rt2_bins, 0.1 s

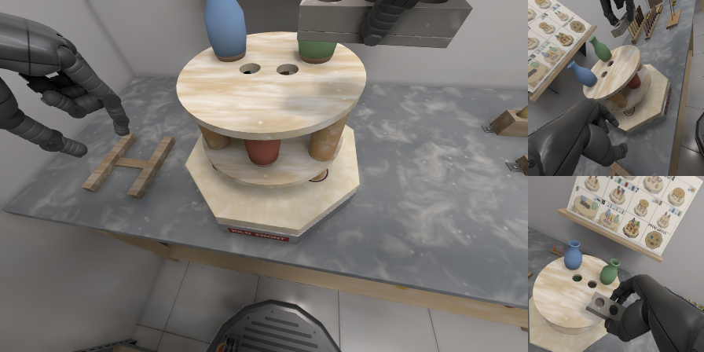R 423 -25 318, 1 23 -97, 100 -9 -1, 27, tips 15 24 125, 24 67 125, 7 66 126, -10 43 56, -22 41 51. L 369 245 221, 0 0 -100, -77 64 0, 19, tips 15 -23 124, 15 -71 126, 7 -44 74, -10 -40 66, -22 -39 59. Base. Camera 248 18 361, 54 15 -83, 18 -98 -6

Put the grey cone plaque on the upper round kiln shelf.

0 130 145 126 128 128 133 223 128 128 128 128 128 128 128 128 128 128 128 128 128 128 128 128 128 128 128 128 128 205 128 128 128 128 128 128 128 128 128 128 128 128 128 128 128 128 128 128
